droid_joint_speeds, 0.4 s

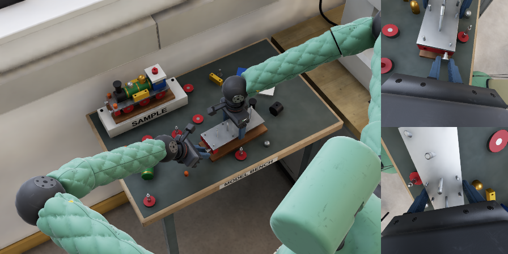R joints 97 61 -123 116 -100 64 -24, 650 -352 69, 0 0 -100, 98 -18 0, 81. L joints 92 14 -124 99 128 -16 128, 652 -209 54, -14 -70 -71, -98 19 1, 19. Torso joints 803. Base. Camera -73 438 1552, 45 -37 -81, -67 -74 -4

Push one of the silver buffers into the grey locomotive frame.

[0.00, 0.00, 0.00, 0.00, -0.01, 0.00, 0.01, 0.37, 0.01, -0.02, -0.01, -0.01, -0.01, -0.01, 0.01, 1.00, 0.000, 0.000, 0.000, 0.000]
